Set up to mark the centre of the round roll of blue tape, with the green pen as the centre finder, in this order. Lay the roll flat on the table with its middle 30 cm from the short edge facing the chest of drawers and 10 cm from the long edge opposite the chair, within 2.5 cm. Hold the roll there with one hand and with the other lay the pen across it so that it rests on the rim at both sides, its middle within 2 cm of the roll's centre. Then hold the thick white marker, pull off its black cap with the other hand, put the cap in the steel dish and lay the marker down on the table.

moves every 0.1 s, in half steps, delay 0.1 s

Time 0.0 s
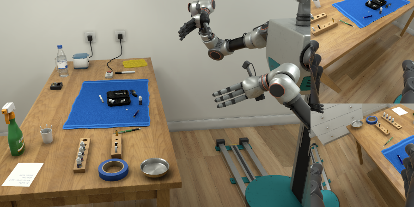C524 R543598669465549420409501541126t500425645i523574647m500574647r477574647e588640752 L563628550433549556565504576126t500576645i523426647m500426647r477426647e650658485

hold
Ri500503499r500503499
Ri500511495r500511495
Ri500517491r500517491
Ri500521487r500521487
Ri500516489r500516489
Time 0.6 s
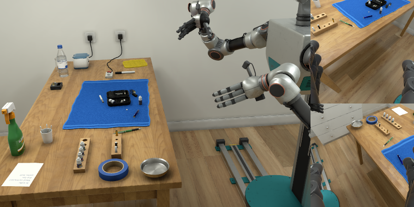C524 R543598669465549421409501541126t500425645i523589639m500574647r477589639e588640752 L563628550433549556565504576126t500576645i523426647m500426647r477426647e650658485

Ri500511492r500511492
Ri500507495r500507495
hold
Ri500502498r500502498
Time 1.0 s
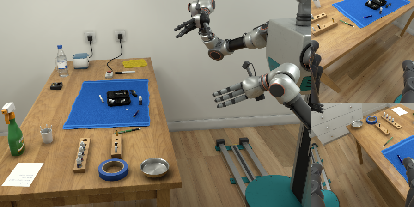C524 R543598669465549421409501541126t500424645i523602630m500574647r477602630e588640752 L563628550433549556565504576126t500576645i523426647m500426647r477426647e650658485

B500503495
Ri500501499r500501499 B500510482
Ri500502498r500502498 B500520466
B499529452
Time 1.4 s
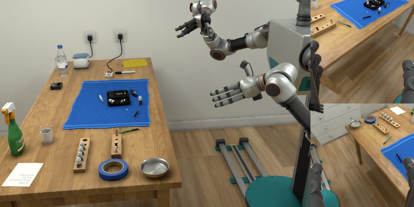C524 R546598672460549422411501546126t500424645i523600632m500574647r477600632e595640752 L559627552436549559569504572126t500576645i523426647m500426647r477426647e643658482

Ri500504497r500504497 B498535441
B497538436
Ri500503497r500503497 B494537436
Ri500501499r500501499 B493534442
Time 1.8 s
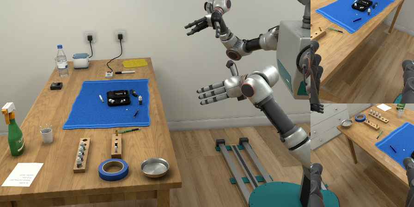C524 R559598678446549432422501562126t500424645i523602629m500574647r477602629e623640747 L549628557449549571582503557126t500576645i523426647m500426647r477426647e618658473

B494528451
B494519465
B496509481
hold
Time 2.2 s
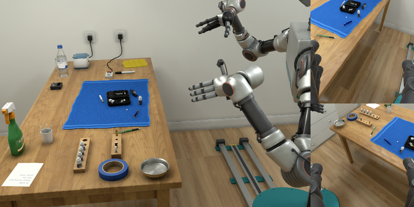C524 R569598680439549438429501571126t500424645i523603629m500574647r477603629e640640742 L545628562457548576588504548126t500576645i523426647m500426647r477426647e604658470

hold
hold
hold
hold
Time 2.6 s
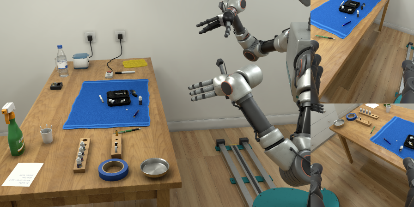C524 R569598681439549438429501571126t500424645i523603629m500574647r477603629e640640742 L545628562457549576588504548126t500576645i523426647m500426647r477426647e604658470

hold
hold
R481518505501506496500t500503500m500498500 L483508488501492489500t500497500i500503500m500503500r500503500
R463536509504514491500t500508500m500492500 L462518472503482479500t500491500i500509500m500509500r500509500
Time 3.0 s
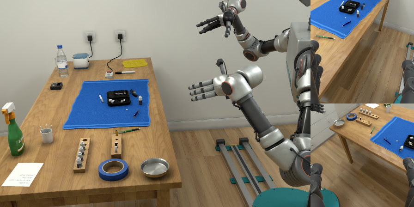C524 R567600681438550439431502572126t500425645i523603629m500573647r477603629e640640742 L544628561456550575587501550126t500575645i523427647m500427647r477427647e604658470

R448550513507518486500t500512500m500488500 L445526460503474470500t500488500i500512500m500512500r500512500
R436558516508522482500t500511500m500489500 L435532454504470464500t500489500i500511500m500511500r500511500
R433562519508524482500t500509499m500490499 L430534451505468462500t500492500i500511500m500511500r500511500
R433564519508526482500t500507499m500489499 L430532451503466462500t500493500i500511500m500511500r500511500
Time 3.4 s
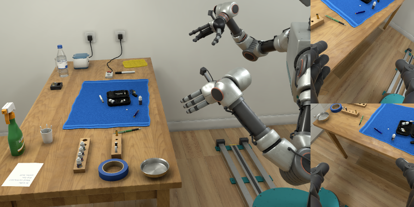C524 R554612685437561452443506582103t500438645i523603629m500559647r477603629e637639741 L530635551456559567571477567103t500562645i523441647m500441647r477441647e602654468

R433566519508526482500t500506500m500489500 L432532451503466462500t500494500i500511500m500511500r500511500
R433564519508526484500t500506500m500488499e467504481 L430532449504466464500t500494500i500511500m500511500r500511500e471480501
R432564517508526482500t500507500m500487494 L430532449503466462500t500493499i500511500m500511500r500511500
R430564517508524482500t500508500m500488490 L430532451503466462500t500492499i500511500m500511500r500511500
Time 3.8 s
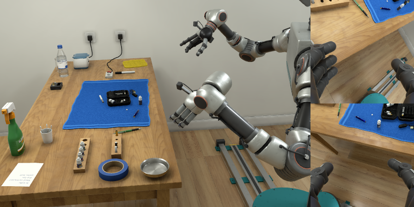C524 R539627689439573467461509592082t500444645i523603629m500544645r477603629e630640737 L514643540459570558542458580083t500556646i523455647m500455647r477455647e595648468

R431564519508524484500t500509500m500487486 L430534449504464466500t500491500i500512500m500512500r500512500
R433564519508526484500t500509498m500489490 L430534449503462468500t500490500i500512500m500512500r500512500
R432564517508526482500t500509495m500489494 L430532451502458473500t500490500i500512500m500512500r500512500
R430564517510526481500t500510491m500490498 L430532451498456476500t500490500i500511500m500511500r500511500e464492521
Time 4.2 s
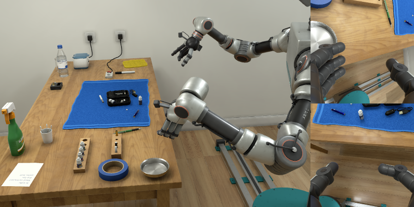C524 R524642694446582482480508598056t500455644i523603629m500529631r477603629e620638731 L498651529463579549505449586059t500545645i523468647m500468647r477468647e587644470

R430564517510526483500t500510488m500494499 L430534451498456476500t500490500i500506500m500506500r500506500
R430564517508524484500t500512488m500494500e445492454 L430532451499456478500t500488500i500504500m500504500r500504500
R430562517508524484500t500510492m500495500e442488448 L431532453499454478500t500488500
R430564517508526484500t500508496e441482444 L431534453498454476500
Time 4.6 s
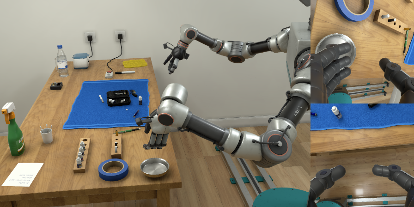C524 R508657698457590496499503600034t500469630i523603629m500521631r477603629e608636721 L483658517465586536466452581041t500533645i523475647m500475647r477475647e577641477

R428564518508526484500t500506499 L428534452498456476500t500494498i500504499m500504499r500504499
R430562517508524484500t500505500 L430532451499456478500t500497500i500501500m500501500r500501500
R442552514509520485500t500506501 L441526461500462482500t500495499i500502499m500502499r500502499
R455538509508516490500t500505500 L456520472499472486500t500489498i500505499m500505499r500505499
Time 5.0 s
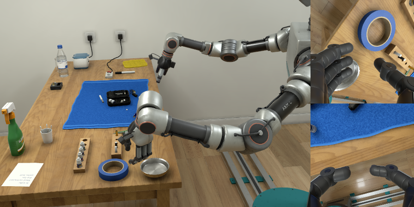C524 R494671702470595507516497599026t500475629i523603629m500518631r477603629e594628707 L468666507472592526435461565032t500528645i523477647m500477647r477477647e565635486

R477520506t500502500 L476508485497484495500t500499500i500499500m500499500r500499500
R494506501502504501500t500502499i500498501m500496498r500498501 L491500496t500501501
Ri500499500m500500499r500499500 Lt500503501
Rt500502499i500500501m500497499r500500501
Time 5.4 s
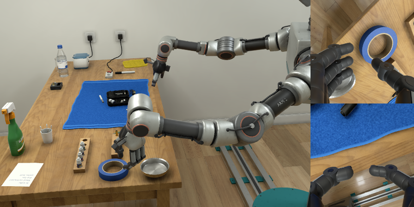C524 R491673703472595511520495598021t500478629i523601630m500517630r477601630e590625702 L465667505473593523429464561030t500525645i523477646m500477646r477477646e562632489

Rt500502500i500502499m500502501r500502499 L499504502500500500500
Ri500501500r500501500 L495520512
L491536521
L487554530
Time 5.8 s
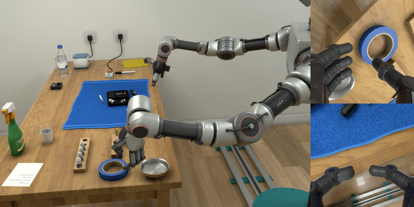C524 R491673703472595511520495598021t500480629i523603629m500518630r477603629e591625702 L464671507473593523429464561031t500525645i523477646m500477646r477477646e561634491

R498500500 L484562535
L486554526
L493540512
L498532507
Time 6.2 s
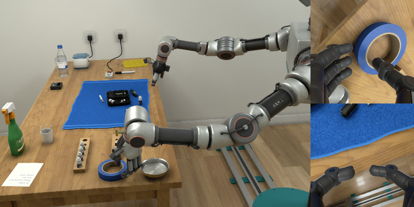C524 R491674703472595511520495598021t500480629i523602629m500518631r477602629e590624702 L461683513473593523429464561031t500525645i523476646m500476646r477476646e560637496

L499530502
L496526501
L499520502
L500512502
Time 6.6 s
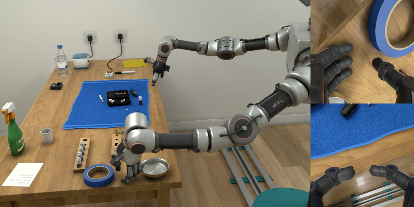C524 R491673703472595511520495598021t500480629i523602630m500518631r477602629e590624702 L461687513473593523429464561030t500525645i523478646m500478646r477478646e560638497

L499512502i500498501m500498501r500498501
hold
Li500497501m500497501r500497501
L499508502m500496501
R497500495 L499494502i500496502m500496502r500496502
R496498491 L499474502r500496502e500498500
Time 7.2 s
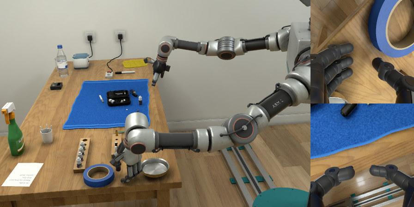C524 R491673703472595511520495598021t500480629i523602630m500518631r477602629e590624702 L461687513473593523429465561031t500525645i523476647m500476647r477476647e560638497

R497498488 L500450498i500498501m500498501r500498501
R499496486 L500438498500498500500i500501499m500501499r500501499
R498496484 L500444498500486500500
R496498484 L498458499500472500500
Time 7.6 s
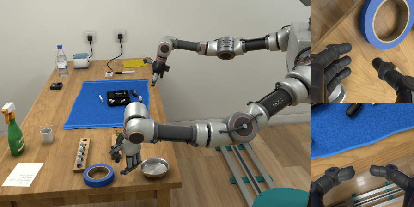C524 R490673700472595511520495598021t500480629i523602630m500518631r477602629e589624700 L461675513472593522426464557032t500525645i523476647m500475647r477476647e559635495

R496498484500500498500 L495470497500462500500
R496498484 L496478499500456500500
R496496484 L496480499500454500500
R497496486 L493482498500454500500
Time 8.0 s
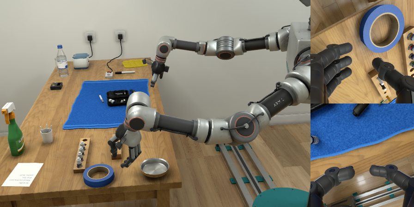C524 R489672696473596510520495598021t500480629i523602630m500518631r477602630e588623698 L460669512466593512412464531032t500525645i523476646m500476646r477476646e560635494

R496498484 L493482498500454500500e493500512
R496498484 L494482499500454500500
R497498486500502500500 L494484499500462500500
R498498490 L496488499500472500500
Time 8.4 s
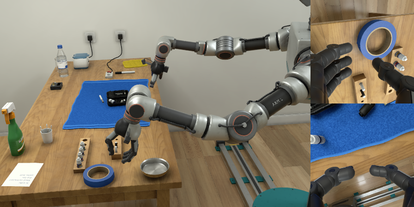C524 R489672693473596511521495598021t500480629i523602630m500518631r477602630e587622696 L458665512464593500407464500032t500525645i523476646m500476646r477476646e558634497

L498494500500484500500
hold
R500500500 L500500500
hold
L498506500
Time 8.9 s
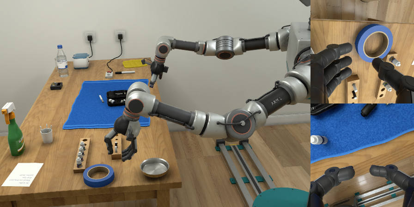C524 R488671692473596511521495598021t500480629i523602630m500518631r477602630e587622696 L458665512464593497407464493032t500525645i523476646m500476646r477476646e558633497

L491528504
L481552507500500498500e493498512
Re499492504 L477568508
L477572508
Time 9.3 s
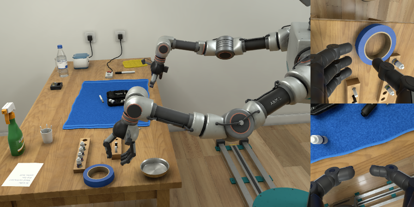C524 R488671692473596511521495598021t500480629i523602630m500518631r477602630e587621696 L455673513465594497407465493032t500525645i523476646m500476646r477476646e556634500

L485562506
L492546502
L496534499
L498526500
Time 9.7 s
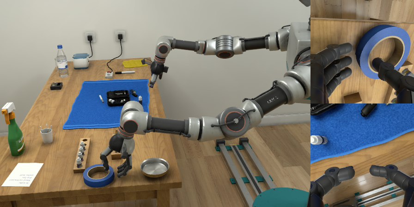C524 R488671692473596511521495598021t500480629i523602630m500518631r477602630e587621696 L452685514465594497407465493032t500525645i523476646m500476646r477476646e555635504

L500514500
hold
hold
Lt500497500i500502501m500501501r500501501
Lt500495500i500504501m500504501r500504501
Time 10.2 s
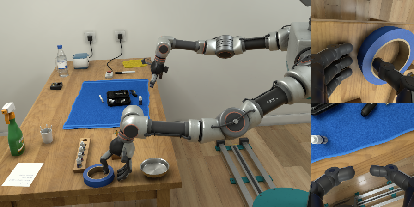C524 R488671692473596511521495598021t500480629i523602630m500518631r477602630e587621696 L452687514465594497407465493031t500525645i523477646m500477646r477477646e555636504

Lt500501500
Lt500501500i500505500m500505500r500505500
L498504500t500502500i500506500m500505500r500505500
Li500505500m500505500r500505500
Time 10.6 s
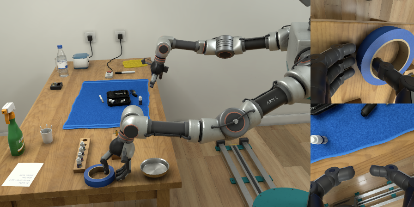C524 R488671692473596511521495598021t500480629i523602630m500518631r477602630e587621696 L452688514465594497407465493024t500525645i523483647m500483646r477483646e555636504

R500500500 Li500505500m500505500r500505500
Li500505500m500505500r500505500
Li500505500m500505500r500505500
Li500505500m500505500r500505500
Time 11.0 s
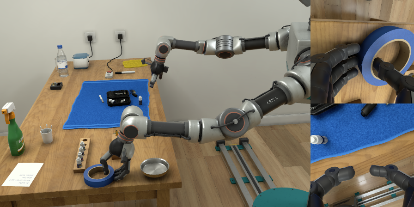C524 R488671692473596511521495598021t500480629i523602630m500518631r477602630e587621696 L452688514465594497407465493019t500525645i523489647m500488647r477488647e555636504

Li500506500m500505500r500505500
Li500506500m500500499r500505500
Lt500499500i500501500m500502500r500501500
Lt500493498i500501498m500504498r500501498
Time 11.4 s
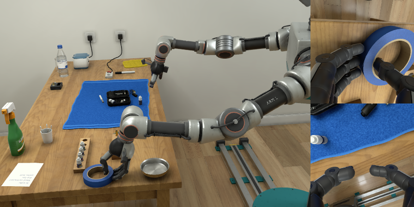C524 R488671692473596511521495598021t500480629i523602630m500518631r477602630e587621696 L452688514465594497407465493018t500525645i523494647m500489647r477493647e555636504

Lt500488497i500503498m500507498r500503498
Lt500485495i500505497m500509496r500505497
Lt500488496
Lt500488496i500505498m500511496r500505498
hold
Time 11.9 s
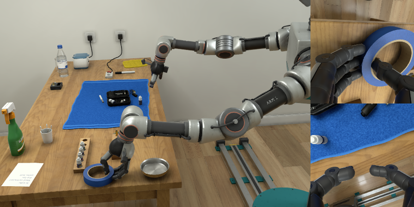C524 R488671692473596511521495598021t500480629i523602630m500518631r477602630e587621696 L452688514465594497407465493014t500522644i523496645m500490647r477495645e555636504

hold
L500486500r500504499
R502500500 L500470500
L506442501
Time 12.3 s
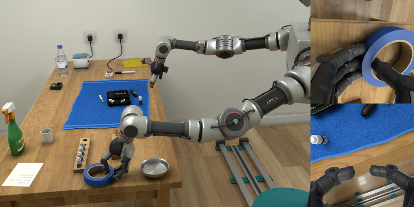C524 R488671692473596511521495598021t500480629i523602630m500518631r477602630e587621697 L452686514465594497407465493014t500522644i523496645m500490647r477495645e555635504

L514422507
L523428534500510500500
L528448565500520498500
L529474585499526496500
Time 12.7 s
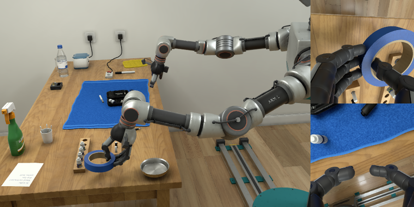C524 R489671692473596511521495598021t500480629i523602630m500518631r477602630e587621697 L456671519465593499407465498014t500522644i523496645m500490647r477495645e556633500

L530492596499528496500e497520523
L533500601499530496500m500512495r500505498
L533502599501530496500
L531500600501530496500
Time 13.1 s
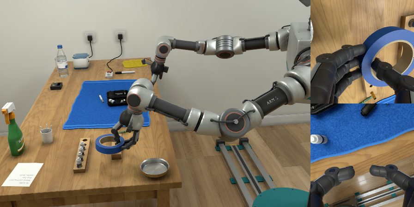C524 R489671692473596511521495598021t500480629i523602630m500518631r477602630e587621697 L463669540467594505408467519014t500522644i523496645m500490647r477496645e555637506

L531500600499530496500
L531500600499530496500
L530500598501530496500e491510546
L530500598501530496500e492510549
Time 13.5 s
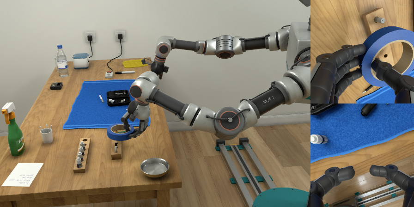C524 R489671692473596511521495598021t500480629i523602630m500518631r477602630e587621697 L470669562472595511413470540014t500522644i523496645m500490647r477496645e553639514

L531502600501530498500
L531500600502530500500
L532500597502530501500
L532500597502530501500
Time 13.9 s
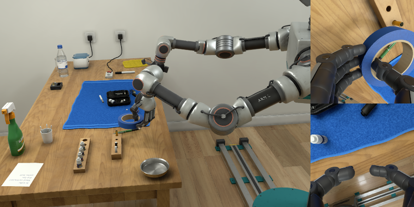C524 R489671692473596511521495598021t500480629i523602630m500518631r477602630e587621697 L477670585477596518425471559014t500522644i523496645m500490647r477496645e552640525

L530500598504530501500
L530500598505530503500e499508554
L530500598505528503500e500508558
L530502598505528503500e500502558
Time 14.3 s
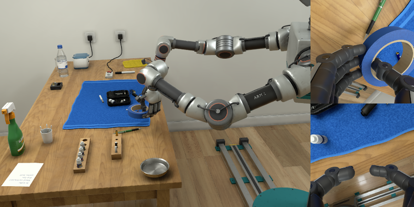C524 R489671692473596511521495598021t500480629i523602630m500518631r477602630e587621697 L485670607480595525441468574014t500522644i523496645m500490647r477496645e551641537

L530500598503530503500e500496560
L532500597503530503500
L530500596504528501500
L526500580504524501500
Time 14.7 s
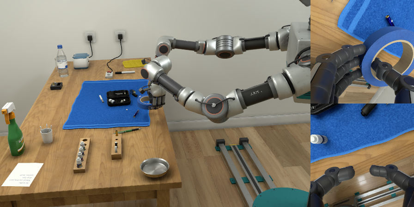C524 R489671692473596511521495598021t500480629i523602630m500518631r477602630e587621697 L492670629485594531460466585014t500522644i523496645m500490647r477496645e551639551

L519498561503518503500
L510498533502510501500
L504500509
hold
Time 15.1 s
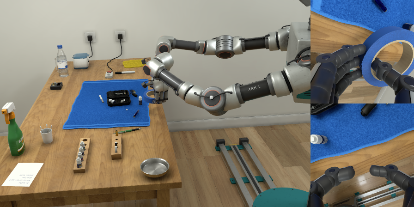C524 R489671692473596511521495598021t500480629i523602630m500518631r477602630e587621697 L495670640488593534470464588014t500522644i523496645m500490647r477496645e551638557

hold
Lt500489497i500504499m500513494 B500500501
B501498508
B502496520
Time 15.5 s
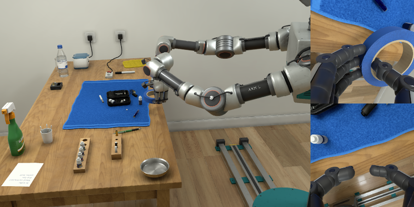C524 R488671692473596511521495598021t500480629i523602630m500518631r477602630e586621696 L495670640488593534469464588014t500522644i523496645m500490647r477496645e552638556

B502493534
B503491546
B504489557
B503487564
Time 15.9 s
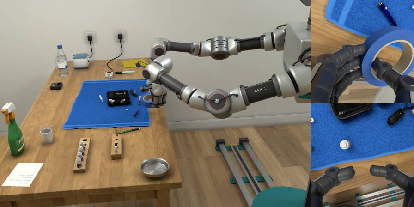C524 R478671673472596507509495599021t500480629i523602630m500518631r477602630e573621688 L491670622484593533459464584014t500522645i523497646m500490647r477496645e558638544

B503486569
B503486571
R500500500500500502500 B502486570
R500500500 B500486565
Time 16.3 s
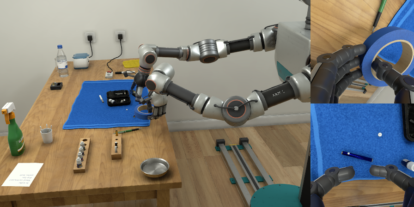C524 R466671636471596501488495599021t500480629i523602630m500518631r477602630e555621671 L489670589477593528442464573014t500522645i523497646m500491647r477496645e572638527

B499488558
B500490548
B500493537
B499496524
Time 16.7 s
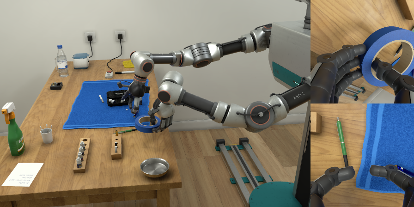C524 R463671607470595496471495596021t500480629i523602630m500518631r477602630e547621657 L495670564473593524431464562014t500522645i523497646m500490647r477496645e585638518

B500498510
hold
hold
hold
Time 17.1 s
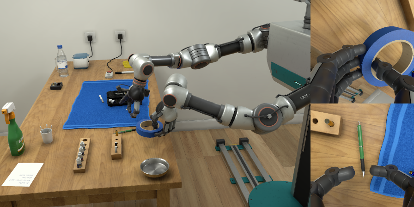C524 R463671601471595495468495595021t500480629i523602630m500518631r477602630e546622656 L496670560472593523429464560014t500522645i523497646m500491647r477496645e587638517

hold
R497542495500498500500
R492584492
R492582494500498500500
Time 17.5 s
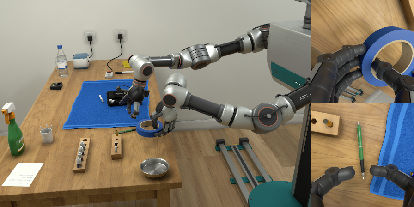C524 R463678601471596495467495594021t500480629i523602630m500518631r477602630e547623653 L496670560472593523429464560014t500522645i523497646m500491647r477496645e587638517

R495560495
R498546499
R500536500
R500522502
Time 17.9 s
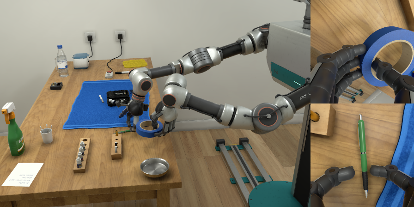C524 R462691600471596495467495594021t500480629i523602630m500518631r477602630e548625648 L496670560472593523429464560014t500522645i523497646m500491647r477496645e587638517

R500508500
hold
Rr500499500
hold
